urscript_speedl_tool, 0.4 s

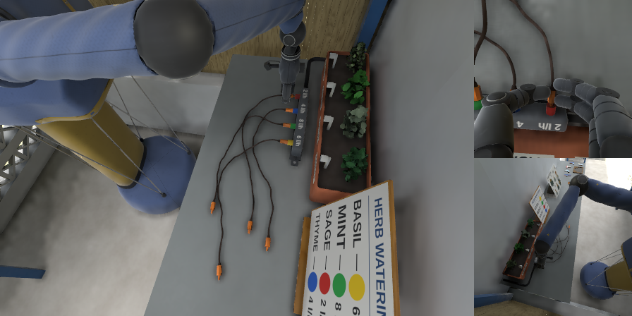R 118 745 664, 1 100 -1, 20 1 98, 5, tips 0 -16 159, 15 10 160, -15 13 160. Base. Camera 785, -9 88 47, 99 10 0

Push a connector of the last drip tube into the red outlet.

speedl(in_tool([-0.022, -0.001, 0.000, 0.00, 0.00, 0.00]), a=5)
rq_move(255)
set_thumb([0.000, 0.000, 0.000])
set_index([0.000, 0.000, 0.000])
set_middle([0.000, 0.000, 0.000])
set_base([0.000, 0.000, 0.000])
